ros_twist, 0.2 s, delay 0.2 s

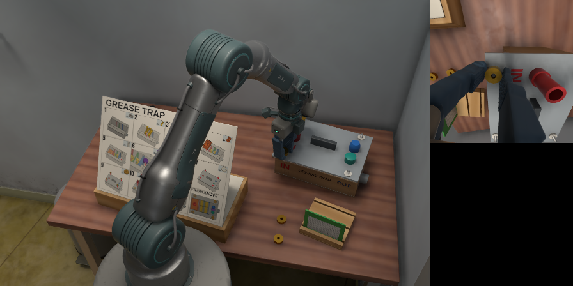R 361 -439 138, 1 0 -100, 59 -80 0, 27. Base. Camera -573 -78 1197, 69 -10 -72, -20 -98 -6

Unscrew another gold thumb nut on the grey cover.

twist: {linear: {x: 0.007, y: 0.031, z: 0.000}, angular: {x: -0.01, y: 0.00, z: 2.14}}
gripper: {position: 0.023}
cmd_vel: {linear: {x: 0.000, y: 0.000}, angular: {z: 0.00}}
